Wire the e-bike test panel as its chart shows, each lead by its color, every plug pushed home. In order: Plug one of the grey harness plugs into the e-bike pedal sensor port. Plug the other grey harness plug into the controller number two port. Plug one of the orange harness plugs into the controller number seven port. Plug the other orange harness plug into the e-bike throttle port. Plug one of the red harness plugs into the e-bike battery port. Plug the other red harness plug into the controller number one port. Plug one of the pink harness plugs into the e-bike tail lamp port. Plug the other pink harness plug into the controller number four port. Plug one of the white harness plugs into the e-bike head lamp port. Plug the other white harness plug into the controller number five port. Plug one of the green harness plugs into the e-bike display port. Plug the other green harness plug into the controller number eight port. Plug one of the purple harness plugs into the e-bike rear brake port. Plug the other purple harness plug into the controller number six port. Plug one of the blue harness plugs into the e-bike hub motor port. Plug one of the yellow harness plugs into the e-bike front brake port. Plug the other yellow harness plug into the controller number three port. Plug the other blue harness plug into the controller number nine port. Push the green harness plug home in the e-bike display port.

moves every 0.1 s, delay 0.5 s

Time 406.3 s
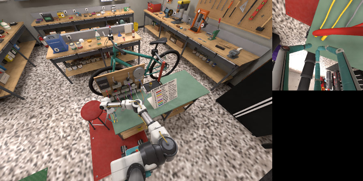C553 R433777342525587457594490533015t500471699i506503700m494503699e496689346

hold
R496509503
R496516503500501499500
R496521502
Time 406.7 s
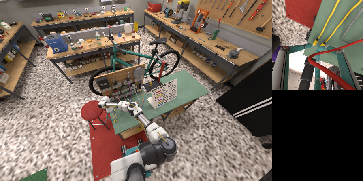C553 R431779346524587458594490533015t500471699i506503700m494503699e491689342

R496521503501501500500e507502504
R496519503501501500500e509501505
R496517504
hold
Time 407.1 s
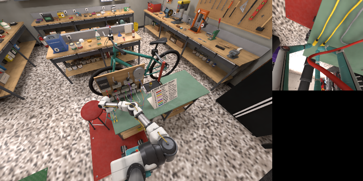C553 R431781346524588458594490533015t500471699i506503700m494503699e490690341

R495508504
hold
Rt500498501
Rt500497502
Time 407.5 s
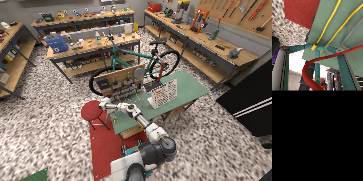C553 R431787345524588458594490532015t500471699i506503700m494503699e488692338

hold
Rt500504500i495498500m504498500
Rt500505500
Rt500505500i495497500m505498500
Rt500505500i494497499m506497499
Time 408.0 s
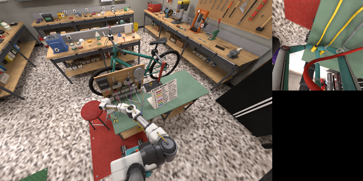C553 R430787346523588458594490532015t500472699i506503700m494503699e487693338

Rt500505500m507497499
Rt500501500i495498498m505499498
Rt500508498i486493494m514494494
R497505504t500516495i477488489m523489489
Rt500520493i471485485m529486485
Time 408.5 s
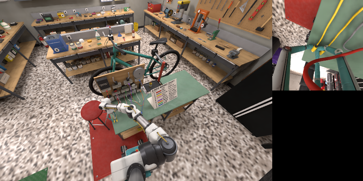C553 R430787346523588458594490532009t500477700i504501701m494502701e487693338

Ri472485485
hold
hold
hold
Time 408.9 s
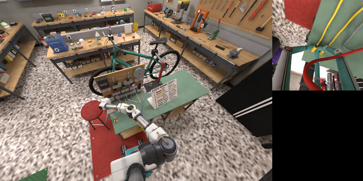C553 R430788346523588458594490532006t500479699i503501701m495500701e487693338

R497503504
R497502504
R497500504
R498495505500499500500t500512497i479489490m521490490
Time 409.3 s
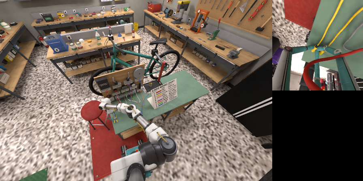C553 R431788345523588458594490532004t500481698i503501701m495500700e487693338

R501490505
R509487505499498501500
R516487505498498501500
R517493505
R513500505
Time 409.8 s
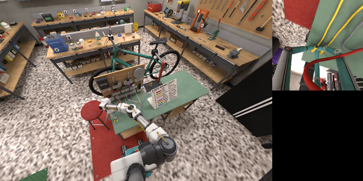C553 R431786346524588459594490532005t500481698i503501701m495500700e488692339

R506507503
R501510502
hold
hold
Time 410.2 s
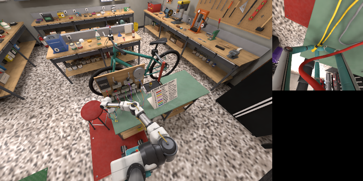C553 R437782346523588458594491534005t500481698i503501701m495500700e497690345

hold
hold
R496504503t500509498i483491492m517493493
Rt500506499i486493494m514494494
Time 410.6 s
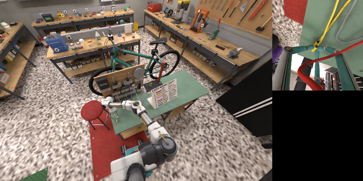C553 R438784346523588458594491534005t500481698i503501701m495500700e499691346

R496505503t500505499i488494495m512496495
R496506502500499500500t500504499i490495496m510496496
R496507502t500503499i491496496m509497496
hold
R497506503
